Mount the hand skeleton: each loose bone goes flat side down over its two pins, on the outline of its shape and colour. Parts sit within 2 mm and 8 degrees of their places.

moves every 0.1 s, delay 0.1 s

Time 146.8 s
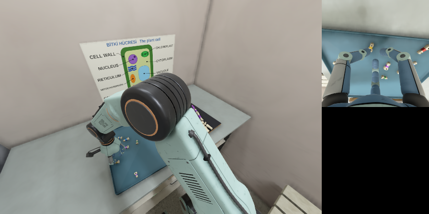C540 R440652324500600500490500600027t500478646i519511647m482511646e499534290

R498501493500494500500m499500500
R499502497500497500500
R499502499
hold
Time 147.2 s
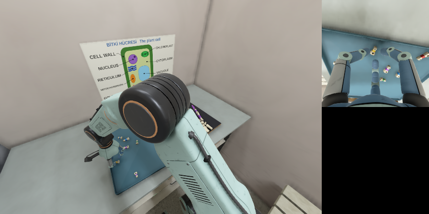C540 R439652321500600500483500599029t500477647i519511646m481511647e498534289

hold
hold
R501504501500497500500
R502509501500494500500
R501511501500495500500
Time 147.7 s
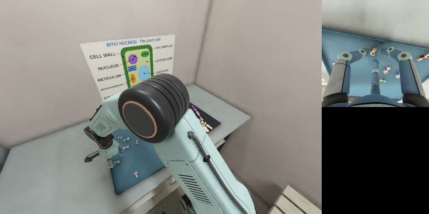C540 R440654321500600500480500598029t500477647i519511646m481511647e498535290

R501511500
R501509500500499500500
R500506500
hold
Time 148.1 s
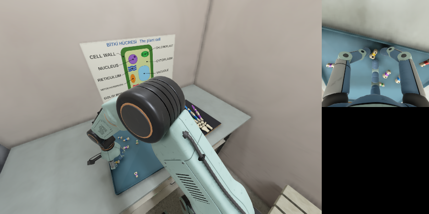C540 R440658321500600500477500597029t500477647i519511646m481511647e496536291

hold
Rt500506500i496497500m505497500
Rt500503500i499499500m502499500
R500500500t500504498i495497498m506497498
